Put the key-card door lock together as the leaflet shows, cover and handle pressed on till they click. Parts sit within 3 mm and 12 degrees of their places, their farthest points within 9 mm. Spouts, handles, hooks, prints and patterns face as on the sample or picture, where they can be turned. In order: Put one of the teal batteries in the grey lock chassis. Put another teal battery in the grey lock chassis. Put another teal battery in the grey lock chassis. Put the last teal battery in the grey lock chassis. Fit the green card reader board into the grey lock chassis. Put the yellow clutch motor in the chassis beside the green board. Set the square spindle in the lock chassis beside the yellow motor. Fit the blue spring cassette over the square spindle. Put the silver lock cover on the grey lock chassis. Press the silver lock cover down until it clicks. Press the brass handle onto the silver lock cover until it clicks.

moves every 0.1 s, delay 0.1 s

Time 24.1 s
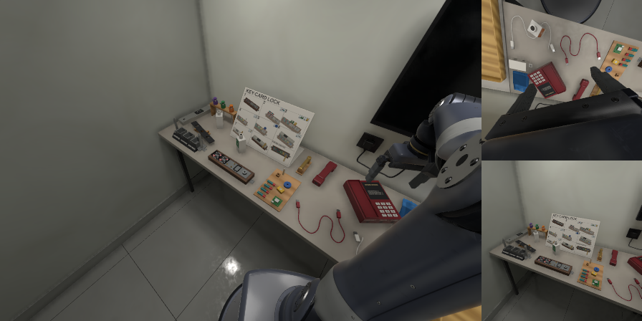C547 R608608328500600499401500516110e555526268

hold
B501502499
B502506497
B505513494
B507520490
B510526487
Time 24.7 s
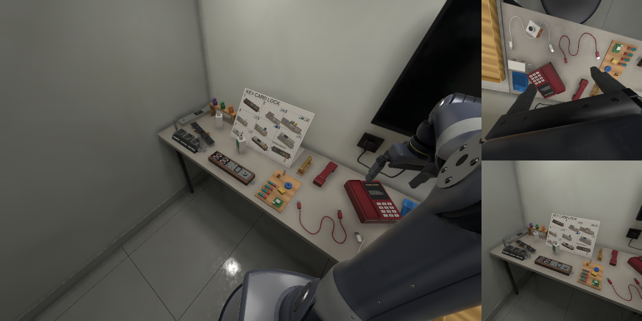C547 R608608328500600499401500516110e555527268

B512532484
B514537482
B516542479
B518547476
B520551474
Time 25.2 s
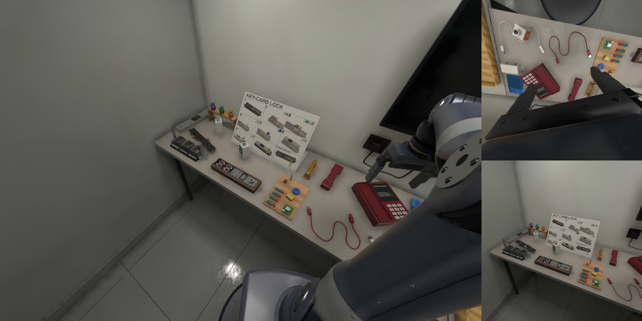C547 R608608328500600499401500516110e557527267

B522556472
B523559471
B524562469
B525563468
R500500500 B526565467
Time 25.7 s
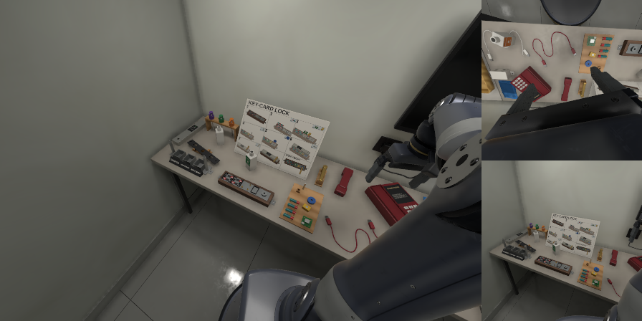C547 R608608328500600499401500516110e555526268

B526566467
B526567467
B526567467
B526567466
B525564468
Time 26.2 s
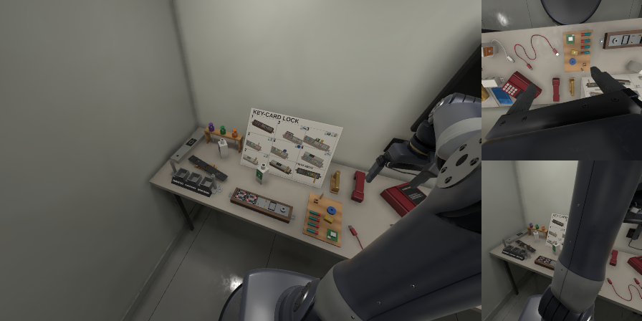C547 R608608328500600499401500516110e556526268

B525563468
B524561469
B522557471
B521554473
B519550475
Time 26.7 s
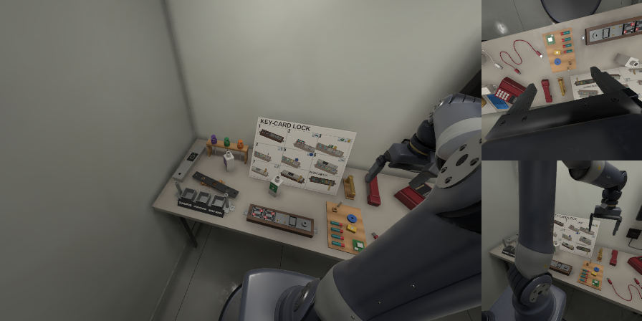C547 R608608328500600499401500516110e558526266

B517545478
B515539481
B513534483
B511528486
B508522489
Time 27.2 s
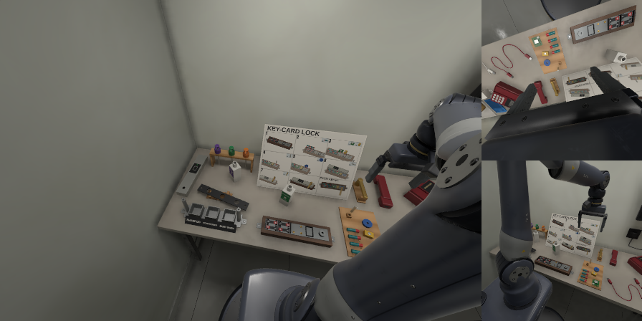C547 R608608328500600499401500516110e556526268

B506516492
B503509495
hold
hold
hold
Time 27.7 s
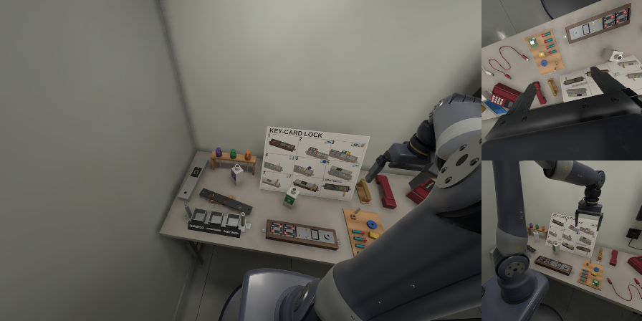C547 R608608328500600499401500516110e555526268

hold
R500505497500501500460
R501513494500503500460
R503524490500510500460
R504533486500519500460
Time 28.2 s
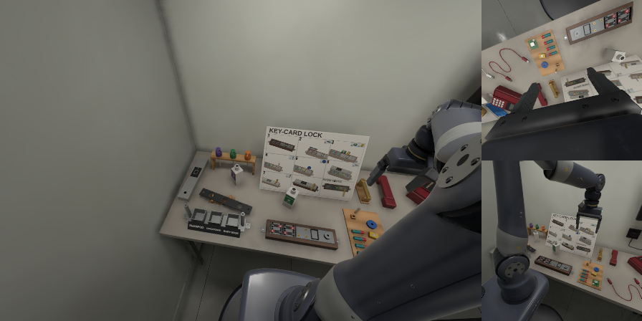C547 R609616325500600499404500527084e556527268

R505540483500527500460
R505543481500531500460
R505544481500533500460
R505544481501534500460
R505545481500534500468
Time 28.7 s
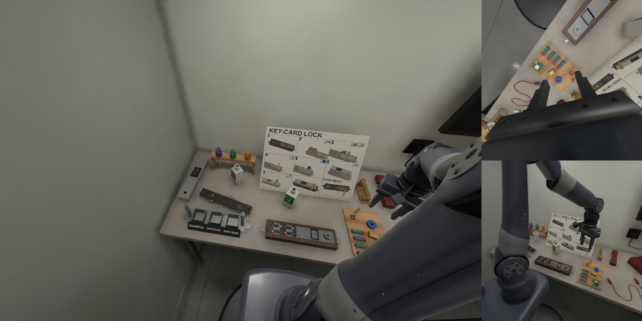C547 R612637316500600500431500573044e562528271

R505545480500534500500
R505545481500534499500
R504544482500533499500
R504546482500534500500
R505545482500533500500
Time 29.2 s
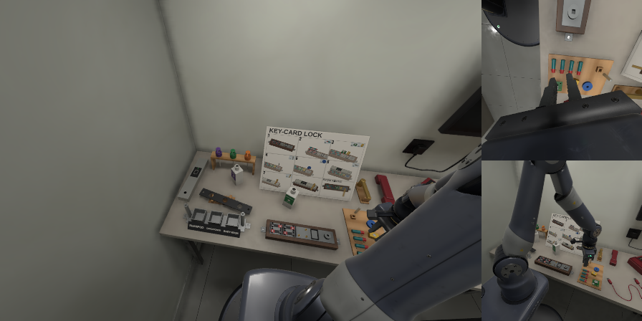C547 R614665306499600500494500600021e576535278

R504542484500525499500
R503538486500515499500
R502527491500507500500
R501517495
R500507498
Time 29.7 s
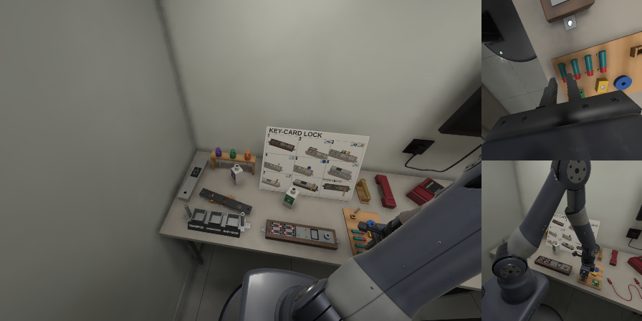C547 R616680301500600500515500599021e589544283

R500502499
hold
hold
R500501502
R500504504500499499500
R499508504
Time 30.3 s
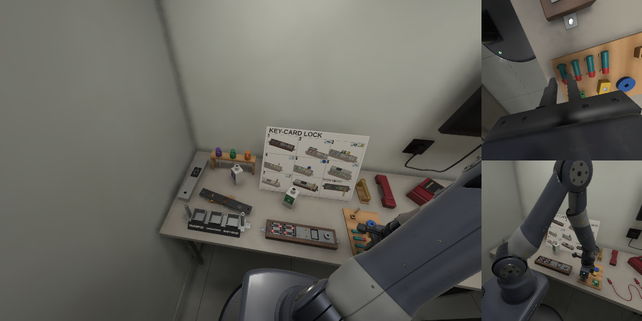C547 R616682301500600500514500599021e590545284

R499511502
R500511501
R500508500
R500505500
R500503500500500500479
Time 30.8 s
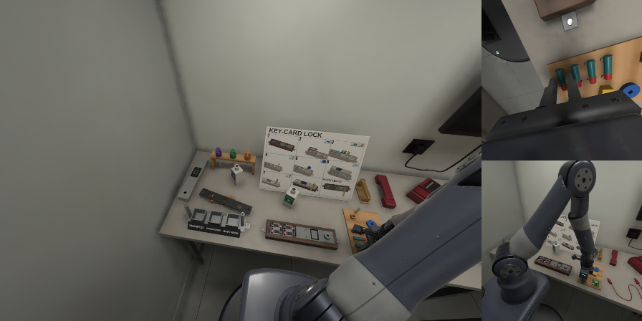C547 R616686302501600500514500599021e593548287

R500502499
hold
hold
hold
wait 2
R499494500
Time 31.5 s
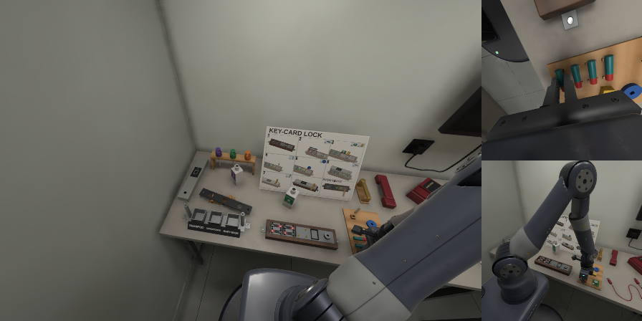C547 R616687302501600500514500599012e593549287

R498486500500498500500
R490476502500490500500
R480471505500479500500
R469474507500464500500
R462482508500453500500
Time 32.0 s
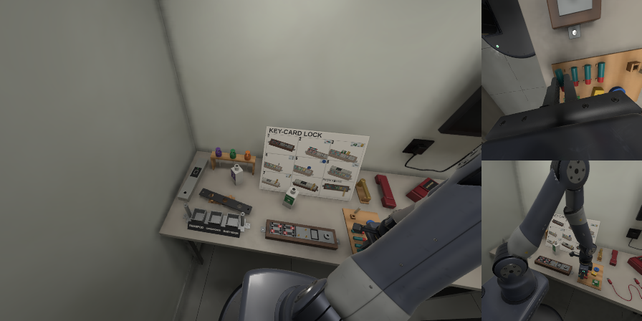C547 R610677303501600500491500600012e582540284

R459488510500449500500
R458492510500448501500
R457495509499447501500
R456496510500447500500
R456498510500447500500
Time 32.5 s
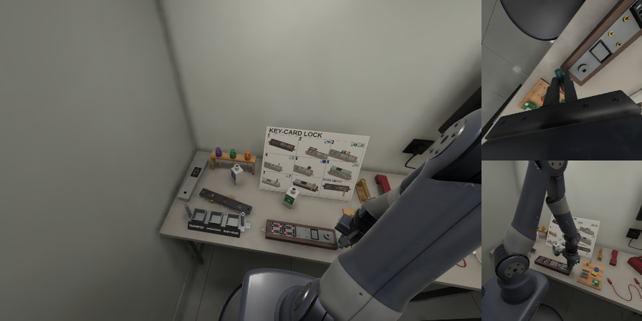C547 R587672308501600499412501548012e566534285

R457499509500448501500
R458500510500448501500
R457500510500448500500
R457501510500448500500
R457501509500447501500
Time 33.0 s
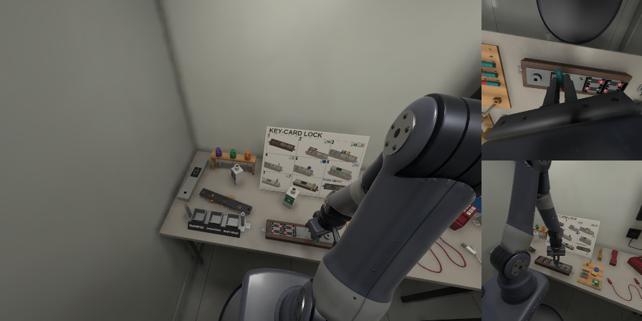C547 R564671314501600500412501453012e553533289

R457502510500447501500
R457503510500450501500
R457505510500461501500
R460506510500474501500
R471508507500487500500
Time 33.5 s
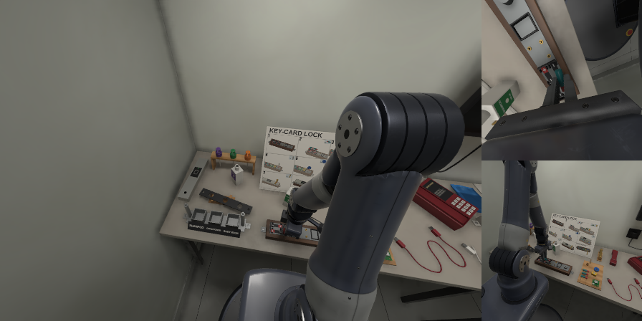C547 R539673319501600499482500402012e540534294

R483508504
R494505502
hold
hold
hold
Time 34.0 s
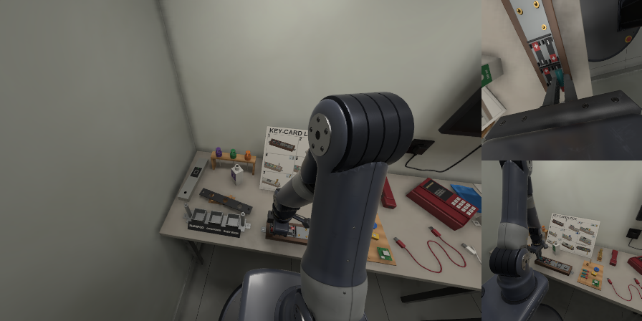C547 R534676320501600500486500401012e536536297

hold
hold
R501499499
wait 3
R502501502
R504502503
R503505502500500501500
R501507501
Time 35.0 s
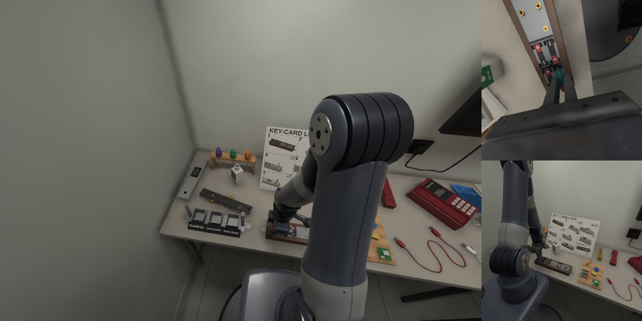C547 R535676321501600500486500401012e537537299

R501508500
R501507500
R500508499
R500508500
R501509499
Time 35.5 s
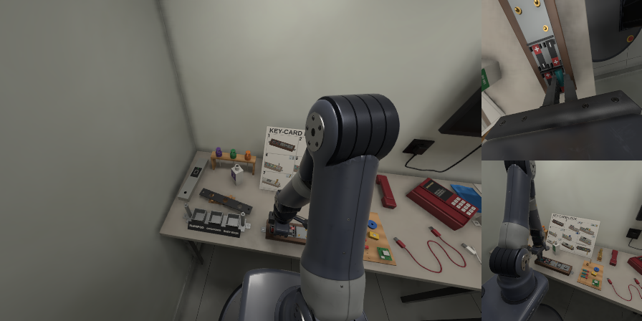C547 R535681321500600500486500401012e537540304

R501509499
hold
hold
R501504499
R501501499500500500510
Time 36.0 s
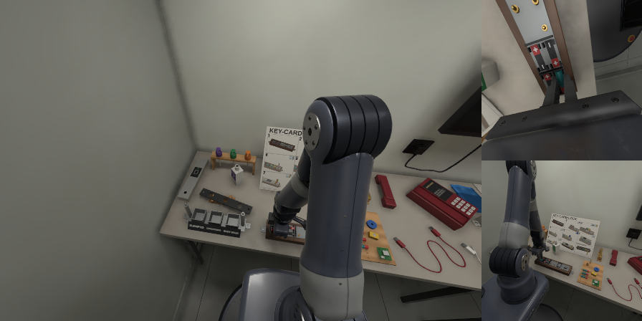C547 R535682321500600500486500401012e537541304

R501500499500500500504
hold
hold
R500499500
R500494500
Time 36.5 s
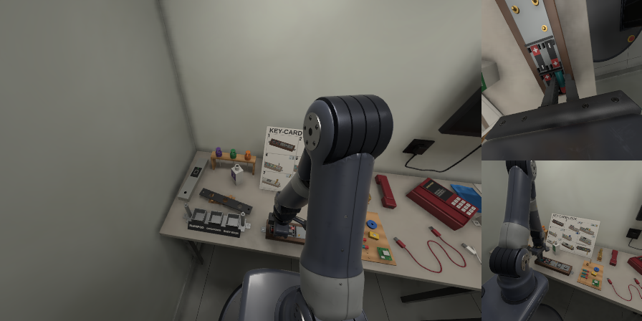C547 R535681321500600500486500401016e537541304

R502487499
R510482498
R520482497500500500505
R535486494
R546491492
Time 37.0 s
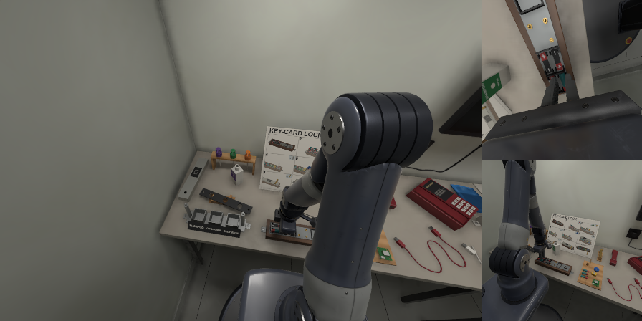C547 R544674320500600500486500401021e543535295

R551495492
R552497492
R554499491500500499500
R552500491
R553500492
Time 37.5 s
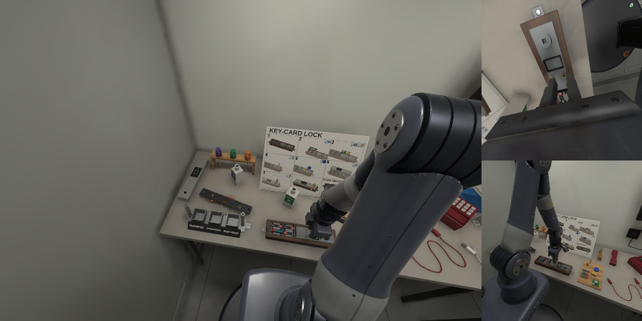C547 R571672316499600500485500401021e560534290

R553500492
R553501492
R553503492500500499500
R553505492
R551507492
